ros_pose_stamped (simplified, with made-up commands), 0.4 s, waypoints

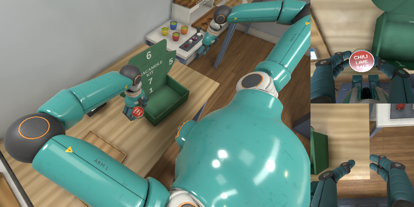R 378 -473 990, 19 0 -98, 1 -100 0, 34, tips 0 -26 145, 12 25 146, -12 25 147. L 403 22 961, 1 0 -100, -9 -100 0, 51, tips 0 34 145, 12 -33 147, -12 -34 147. Base. Camera 104 239 1564, 37 -42 -83, -76 -65 -1
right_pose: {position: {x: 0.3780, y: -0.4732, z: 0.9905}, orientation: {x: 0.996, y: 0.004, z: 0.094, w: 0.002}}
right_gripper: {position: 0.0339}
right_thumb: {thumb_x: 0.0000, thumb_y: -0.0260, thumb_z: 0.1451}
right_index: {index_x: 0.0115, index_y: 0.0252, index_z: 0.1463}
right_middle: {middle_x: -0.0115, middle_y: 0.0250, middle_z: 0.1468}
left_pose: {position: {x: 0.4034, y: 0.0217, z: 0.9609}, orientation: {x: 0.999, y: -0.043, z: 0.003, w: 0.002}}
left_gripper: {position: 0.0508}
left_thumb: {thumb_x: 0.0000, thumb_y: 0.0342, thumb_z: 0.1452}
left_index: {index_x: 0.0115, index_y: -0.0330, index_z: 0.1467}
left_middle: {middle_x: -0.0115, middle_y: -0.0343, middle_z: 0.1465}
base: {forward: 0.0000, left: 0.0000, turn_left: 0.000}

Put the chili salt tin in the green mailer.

right_pose: {position: {x: 0.3780, y: -0.4732, z: 0.9906}, orientation: {x: 0.995, y: 0.005, z: 0.095, w: 0.001}}
right_gripper: {position: 0.0341}
right_thumb: {thumb_x: 0.0000, thumb_y: -0.0260, thumb_z: 0.1450}
right_index: {index_x: 0.0115, index_y: 0.0253, index_z: 0.1463}
right_middle: {middle_x: -0.0115, middle_y: 0.0255, middle_z: 0.1467}
left_pose: {position: {x: 0.3677, y: -0.1397, z: 0.9548}, orientation: {x: 0.998, y: -0.063, z: -0.001, w: 0.003}}
left_gripper: {position: 0.0358}
left_thumb: {thumb_x: 0.0000, thumb_y: 0.0264, thumb_z: 0.1437}
left_index: {index_x: 0.0115, index_y: -0.0270, index_z: 0.1457}
left_middle: {middle_x: -0.0115, middle_y: -0.0275, middle_z: 0.1455}
base: {forward: -0.0001, left: -0.0001, turn_left: 0.000}
